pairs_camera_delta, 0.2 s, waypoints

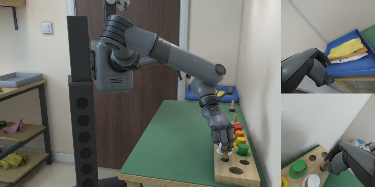R 275 170 837, 20 96 19, 2 19 -98, 5, tips 17 36 124, 25 59 125, 6 55 125, -13 42 59. L 292 -108 1711, 17 94 29, -96 23 -17, 37, tips 17 -20 124, 26 -73 125, 6 -73 125, -15 -73 121. Base. Camera 1220, -1 -97 -26

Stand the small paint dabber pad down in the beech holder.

R: position x=+0 y=+4 z=+1 rotation rx=+0.1 ry=+0.1 rz=-0.2 grip=-5 thumb thumb_x=+2 thumb_y=+5 thumb_z=-1 index index_x=-1 index_y=-6 index_z=-2 middle middle_x=+0 middle_y=-1 middle_z=+0 ring ring_x=+0 ring_y=+0 ring_z=+0 | L: position x=+0 y=+0 z=+0 rotation rx=+0.1 ry=+0.4 rz=+0.1 grip=+1 thumb thumb_x=+0 thumb_y=+0 thumb_z=+0 index index_x=+0 index_y=+0 index_z=+0 middle middle_x=+0 middle_y=+0 middle_z=+0 ring ring_x=+0 ring_y=+0 ring_z=+0 | base forward=+0 left=+0 turn_left=+0.0
